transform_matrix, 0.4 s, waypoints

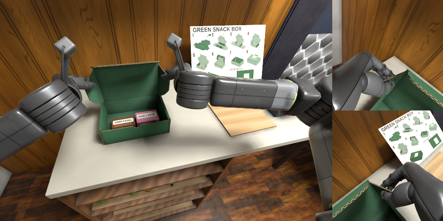R 595 -140 183, 72 45 -53, 55 -83 4, 0, tips 16 38 124, 25 52 126, 6 50 124, -10 43 56, -22 42 51. L 590 108 183, 72 -43 -54, -53 -84 -4, 0, tips 16 -38 124, 25 -51 126, 5 -50 124, -10 -43 56, -22 -41 51. Base. Head -14 34. Camera 163 -22 446, 69 -20 -69, -24 -97 4
right matrix: 0.423 0.553 0.718 0.595 0.319 -0.832 0.454 -0.140 0.848 0.037 -0.528 0.183; gripper: 0.000; thumb: 0.016 0.038 0.124; index: 0.025 0.052 0.126; middle: 0.006 0.050 0.124; ring: -0.010 0.043 0.056; little: -0.022 0.042 0.051
left matrix: 0.436 -0.534 0.725 0.590 -0.317 -0.845 -0.431 0.108 0.842 -0.042 -0.537 0.183; gripper: 0.000; thumb: 0.016 -0.038 0.124; index: 0.025 -0.051 0.126; middle: 0.005 -0.050 0.124; ring: -0.010 -0.043 0.056; little: -0.022 -0.041 0.051
base: 0.000 0.000 0.000
head: -0.249 0.601

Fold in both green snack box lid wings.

right matrix: 0.227 0.428 0.875 0.571 0.199 -0.900 0.389 -0.114 0.953 0.086 -0.289 0.168; thumb: 0.018 0.052 0.119; index: 0.022 0.042 0.122; middle: 0.006 0.045 0.122; ring: -0.011 0.042 0.056
left matrix: 0.238 -0.405 0.883 0.566 -0.198 -0.910 -0.363 0.081 0.951 -0.089 -0.297 0.168; thumb: 0.017 -0.054 0.118; index: 0.021 -0.040 0.122; middle: 0.005 -0.044 0.121; ring: -0.010 -0.043 0.055; little: -0.021 -0.041 0.051
